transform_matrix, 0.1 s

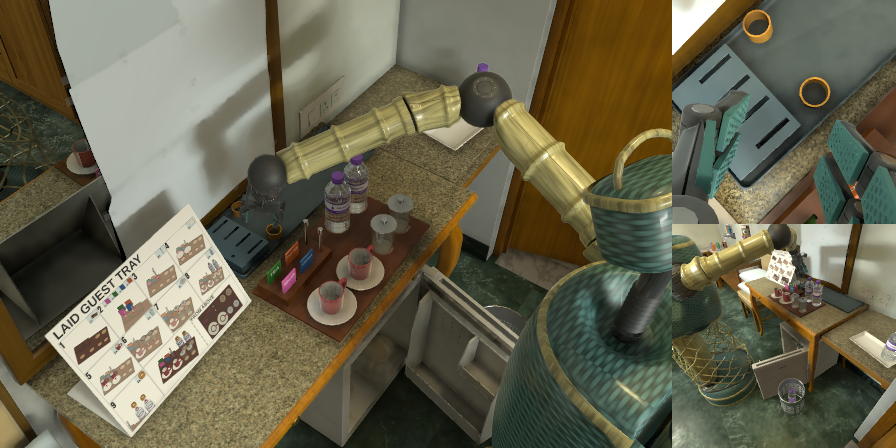R 891 89 915, 37 -14 -92, -71 -68 -19, 62. Base. Camera -105 762 2178, 50 -46 -74, -68 -74 0
matrix: 0.595 -0.711 0.375 0.891 -0.722 -0.677 -0.139 0.089 0.353 -0.188 -0.917 0.915; gripper: 0.062
base: 0.000 0.000 0.000

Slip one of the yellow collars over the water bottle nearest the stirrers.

matrix: 0.516 -0.805 0.292 0.899 -0.812 -0.569 -0.134 0.076 0.274 -0.168 -0.947 0.900
